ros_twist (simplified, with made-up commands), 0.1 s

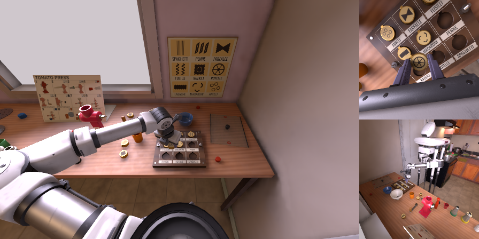R 640 42 86, 23 -11 -97, -42 -91 0, 37. Base. Head 0 43. Camera 253 0 609, 73 0 -68, 0 -100 0

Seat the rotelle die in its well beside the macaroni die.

twist: {linear: {x: -0.092, y: -0.114, z: -0.064}, angular: {x: 0.00, y: 0.03, z: -0.79}}
gripper: {position: 0.027}
cmd_vel: {linear: {x: 0.000, y: 0.000}, angular: {z: 0.00}}
head: {pan: 0.00, tilt: 0.00}
